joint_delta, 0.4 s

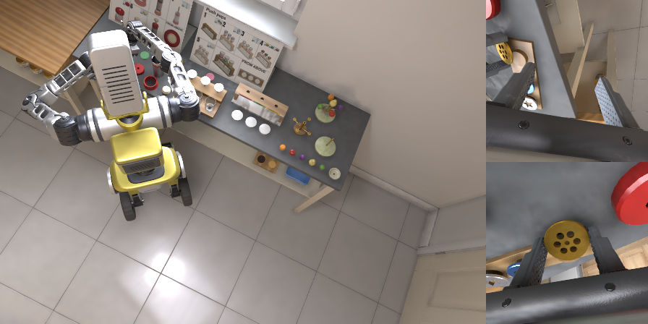R joints 67 2 -72 30 -90 77 92, 554 -15 20, -15 41 -90, -94 -34 0, 52. L joints 51 32 -61 112 -132 95 -94, 445 98 103, 29 -9 -95, -34 92 -19, 75. Torso joints 389. Base. Camera -593 -64 1734, 26 -21 -94, -28 -95 14

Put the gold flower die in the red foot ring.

R511599490721490527614494
